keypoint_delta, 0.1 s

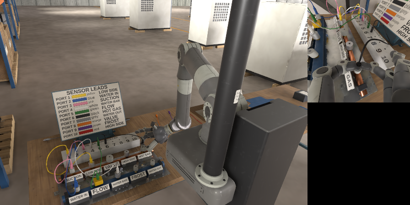R -47 809 1037, -82 57 -5, -10 -6 99, 7, tips 0 -17 156, 30 97 175, 0 14 159, -30 99 175. Base. Camera 898, 1 45 89, 100 -3 0

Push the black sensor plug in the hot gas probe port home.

R501499500499499507501500493t500514492i500498501m500476485r500496502 B500500500
